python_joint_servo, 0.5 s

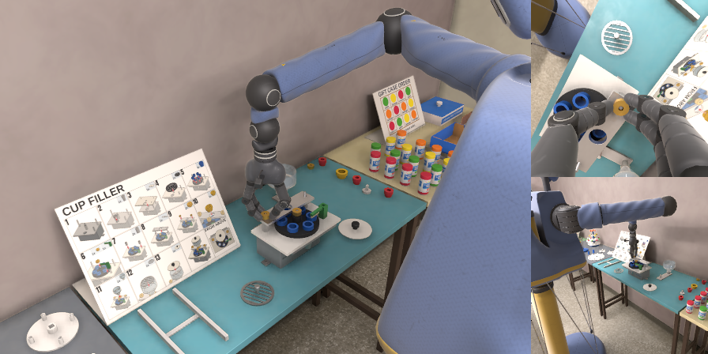R joints 94 28 -104 111 -78 -1 142, 682 -68 170, 0 0 -100, 87 49 0, 15, tips 0 -20 176, 15 17 178, -15 18 178. Torso joints 790. Base. Camera -128 696 961, 62 -59 -52, -69 -72 -1
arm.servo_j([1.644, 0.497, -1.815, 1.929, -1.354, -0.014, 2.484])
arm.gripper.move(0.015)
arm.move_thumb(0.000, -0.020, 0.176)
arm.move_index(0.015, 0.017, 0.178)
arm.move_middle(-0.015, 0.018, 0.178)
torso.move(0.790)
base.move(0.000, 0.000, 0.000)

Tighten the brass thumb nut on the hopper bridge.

arm.servo_j([1.636, 0.498, -1.798, 1.926, -1.372, -0.013, 2.791])
arm.gripper.move(0.032)
arm.move_thumb(0.000, -0.028, 0.176)
arm.move_index(0.015, 0.028, 0.178)
arm.move_middle(-0.015, 0.026, 0.178)
torso.move(0.788)
